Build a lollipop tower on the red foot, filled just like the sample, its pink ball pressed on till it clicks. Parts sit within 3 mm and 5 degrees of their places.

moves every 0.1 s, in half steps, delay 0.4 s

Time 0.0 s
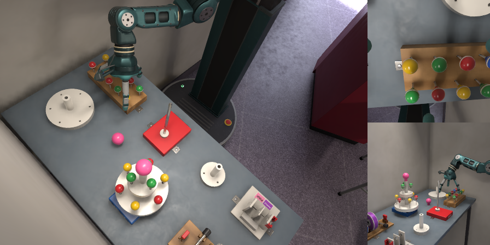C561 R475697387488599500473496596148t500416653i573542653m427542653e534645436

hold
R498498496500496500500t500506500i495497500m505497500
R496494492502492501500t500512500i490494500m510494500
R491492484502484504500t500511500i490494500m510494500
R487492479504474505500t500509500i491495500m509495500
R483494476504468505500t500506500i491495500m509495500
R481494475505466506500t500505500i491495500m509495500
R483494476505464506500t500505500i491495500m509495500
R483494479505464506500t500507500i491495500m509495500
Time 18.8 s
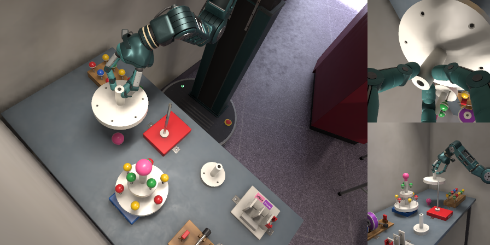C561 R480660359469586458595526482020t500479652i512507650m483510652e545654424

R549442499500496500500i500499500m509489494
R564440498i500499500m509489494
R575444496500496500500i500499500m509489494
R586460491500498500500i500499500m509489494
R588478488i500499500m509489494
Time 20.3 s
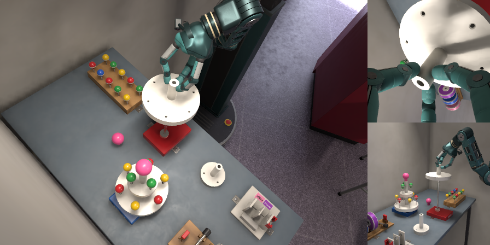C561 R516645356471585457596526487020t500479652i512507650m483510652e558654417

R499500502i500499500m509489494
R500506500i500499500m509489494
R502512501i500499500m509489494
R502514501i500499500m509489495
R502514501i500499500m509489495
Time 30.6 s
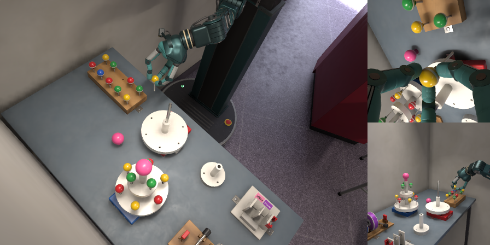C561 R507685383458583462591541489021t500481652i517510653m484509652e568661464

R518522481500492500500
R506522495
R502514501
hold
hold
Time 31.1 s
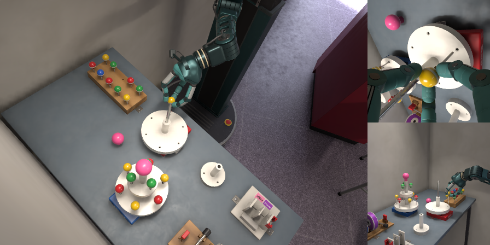C561 R519690371464583457592540501021t500481652i517510653m484509652e566662460

R500504500
R500510500499500502500
R500510500
R500506500499500502500
R500504500
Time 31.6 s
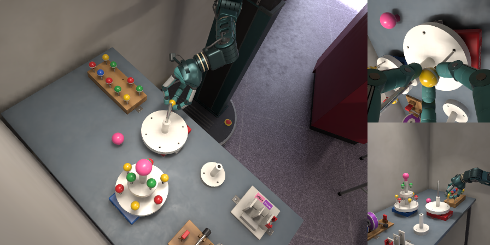C561 R519692371464583457592540501021t500481652i517510653m484509652e566662461

R500504500
R500504500
hold
R500502500
R500504500
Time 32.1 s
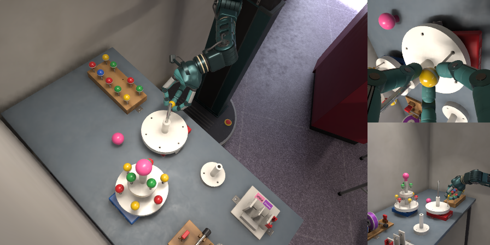C561 R519694371463582456591541501021t500481652i517510653m484509652e566661461

R500510500
R500516500
R500516500
R500512500
hold
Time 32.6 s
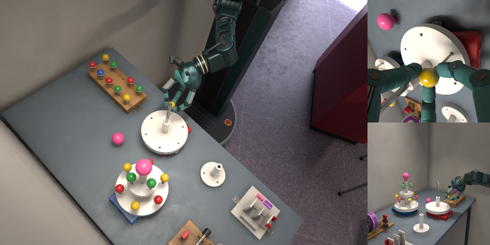C561 R519696371463582456591541501021t500481652i517510653m484509652e566661461

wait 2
Rt500504498i494496497m506497497
Rt500499500i499500500m501500500
Ri501500500m499500500
Rt500499500i501501500m499501500
Rt500498500i502501500m498501500
Rt500497500i502501500m498501500
Rt500494500i504503500m495503500
hold
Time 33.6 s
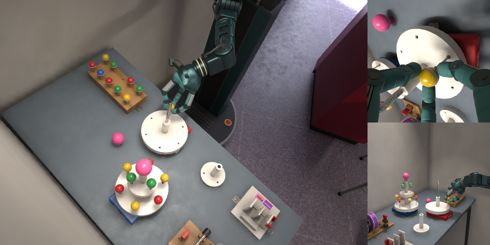C561 R519698371463582456591541501024t500480652i518511653m483510653e566661462

Rt500497500
Rm498501500
R503492502
R509478508
R510468514498502499500
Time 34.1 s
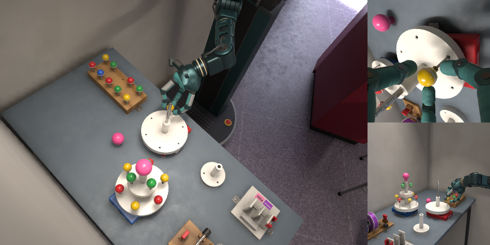C561 R519698371463582456591541501036t500473653i523513653m478513653e566661462

R506464519498504499500
R499472523497510498500
R489484527493518495500
R479494531493526493500
R470498537491532492500
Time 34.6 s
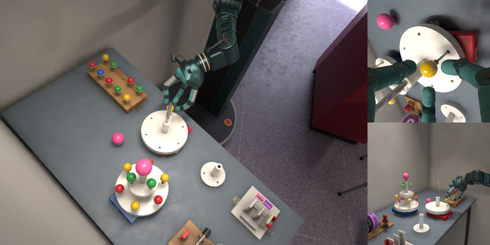C561 R521692373463582456591541499037t500473653i523513653m477513653e566661464

R462500542488534492500
R453502548488534492500
R442508553488532492500
R430514554487532494500
R425522553489534495500
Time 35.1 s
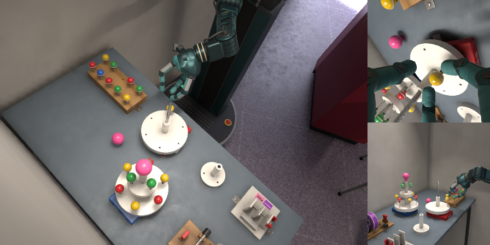C561 R514690383458581459590534474037t500473653i523513653m477513653e567661466

R427528550489534495500
R434528544489532495500
R442526538489530495500
R455526527492524497500
R467526514494514498500
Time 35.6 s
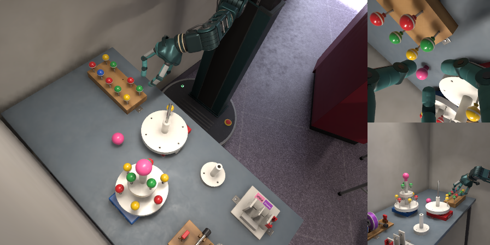C561 R496695397451579464579523444037t500473653i523513653m477513653e571661464

R478528504498508499500
R486528495
R488524492
R490524493
R493518495
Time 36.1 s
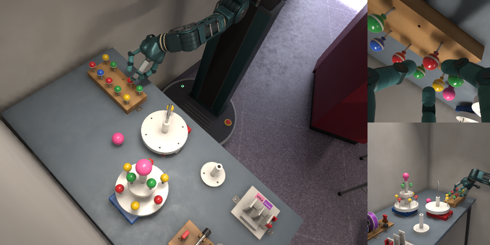C561 R484702403448579467568516429037t500473653i523513653m477513653e570661459

R497508498
hold
hold
Rt500503500i497498500m503498500
Rt500505500i495497500m505497500
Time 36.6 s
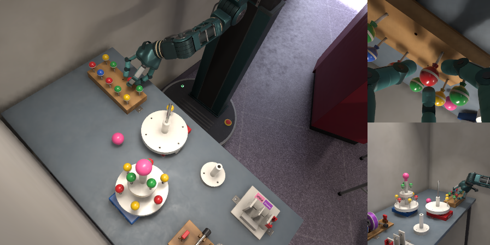C561 R482707402448579468568516429037t500473653i523513653m477513653e568662457

Rt500505500i495497500
Rt500505500i494497500m505497500
Rt500505500i494497500m505497500
Rt500505500i494497499m505497500
Rt500502499i496498498m503498499
Rt500505497i492495495m507496496
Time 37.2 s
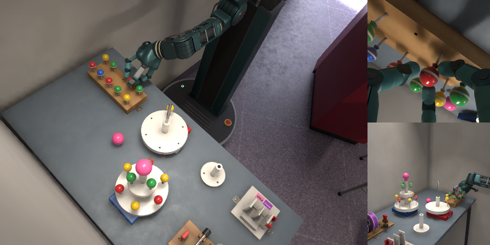C561 R482707402447579468568516429025t500479653i518510653m482510653e568662457

Rt500509495i488493493m511494493
Ri488493493m511493493
R500496500m511494494
R500482500
R500466500
R500454500
R499444497
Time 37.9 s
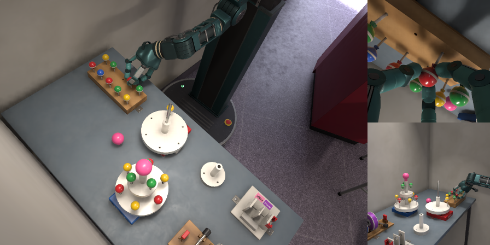C561 R482707402448579468568516429021t500481652i516509653m484509652e568662457

R503432485500496500500
R507424468500492500500
R518426449500484500500
R533432433500478500500
R549454425500472500500
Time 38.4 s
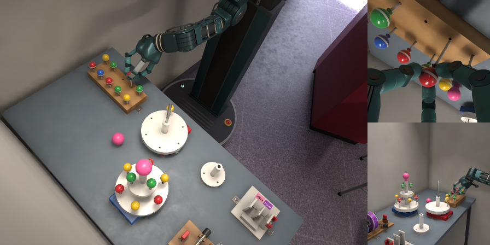C561 R482696401448579468568516429021t500481652i516509652m484509652e567662456

R560480420498466499500
R560510420498464499500
R553532422500464500500
R539546432500468500500
R526546448498476499500
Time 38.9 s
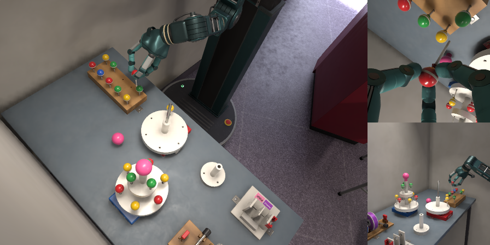C561 R491679385455579458581517443021t500481652i516509652m484509652e563662451

R513542470498486499500
R505534489
R502520501500498500500
hold
hold
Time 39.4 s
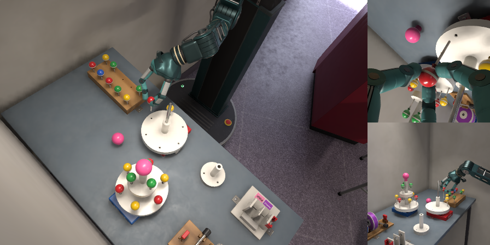C561 R503689367468579447593516468021t500481652i516509652m484509652e563662450

hold
R500504500497500501500
R500506500496500502500
R500506500497500505500
R500504500
